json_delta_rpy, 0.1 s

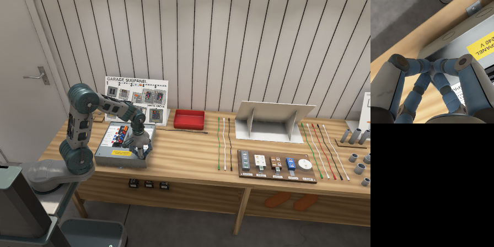R 310 -383 895, 0 0 -100, 98 18 0, 14, tips 0 -16 157, 17 0 158, 0 16 157, -17 0 157. Base. Camera -635 -696 1939, 76 6 -65, 9 -100 1

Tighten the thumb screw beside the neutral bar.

{"arm": {"position": {"x": 0.3, "y": 0.3, "z": 0.0}, "rotation": {"roll": 0.0, "pitch": 0.0, "yaw": -11.9}}}
